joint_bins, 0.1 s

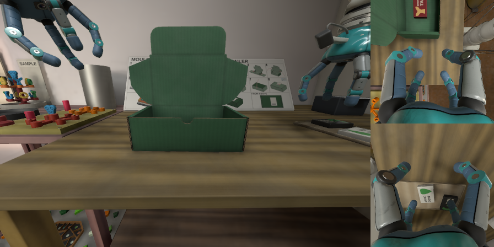R joints 97 79 -83 105 -73 88 -103, 448 -337 99, -1 0 -100, 84 -54 -1, 97, tips 0 -55 124, 55 0 123, 0 55 123, -55 0 123. L joints 107 79 -84 112 -50 68 -83, 410 188 176, 1 -47 -88, -71 -62 32, 50, tips 0 32 123, 32 0 123, 0 -32 123, -32 0 123. Torso joints 388. Base. Head 0 17. Camera 171 0 125, 96 0 -30, 0 -100 0

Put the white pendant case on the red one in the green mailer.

124 135 128 123 126 130 110 197 128 128 128 128 128 128 128 128 128 128 128 128 128 128 128 128 128 128 128 101 128 128 128 128 128 128 128 128 128 128 128 128 128 128 128 128 128 128
